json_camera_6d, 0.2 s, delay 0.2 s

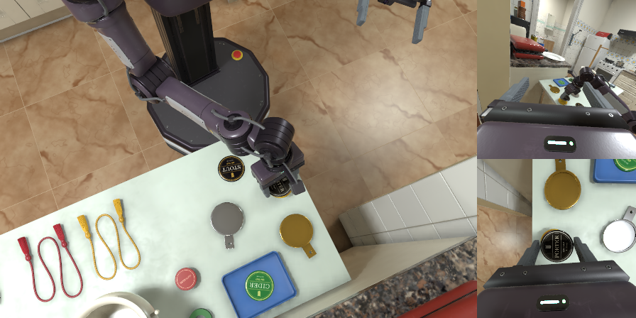R 100 59 917, 15 48 87, -85 51 -14, 69. L 295 -257 741, -22 96 -17, -96 -25 -14, 110. Camera 1713, 0 -25 -97
{"right": {"position": [0.100, 0.059, 0.917], "rotation": [0.508, 0.715, -0.479, -0.848, 0.512, -0.135], "gripper": 0.069}, "left": {"position": [0.295, -0.257, 0.741], "rotation": [0.179, -0.134, -0.975, -0.958, -0.249, -0.142], "gripper": 0.110}}

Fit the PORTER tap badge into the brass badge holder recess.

{"right": {"position": [0.120, 0.122, 0.904], "rotation": [0.404, 0.764, -0.503, -0.906, 0.410, -0.104], "gripper": 0.065}, "left": {"position": [0.295, -0.257, 0.742], "rotation": [0.178, -0.135, -0.975, -0.958, -0.249, -0.140], "gripper": 0.110}}
